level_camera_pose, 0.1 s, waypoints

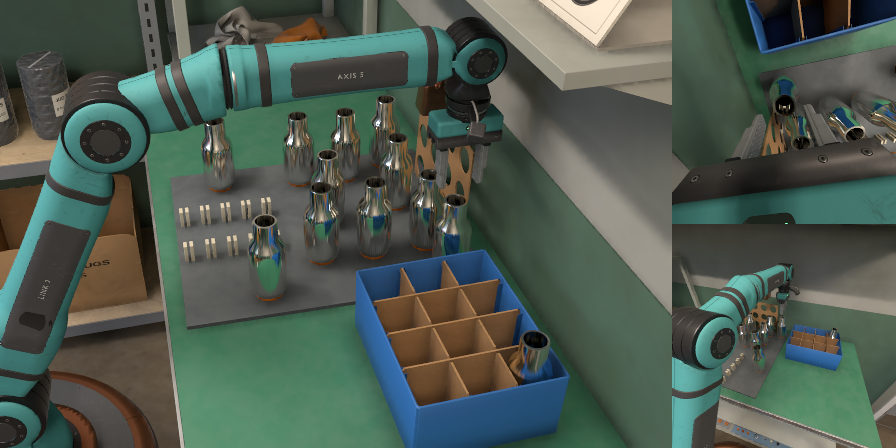R 206 725 1124, 0 100 0, -97 0 -26, 54. Base. Camera 937, 0 59 81, 100 0 0
R551681531500600500403500474054 B500500500

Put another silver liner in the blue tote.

R552694531500600500403500475054
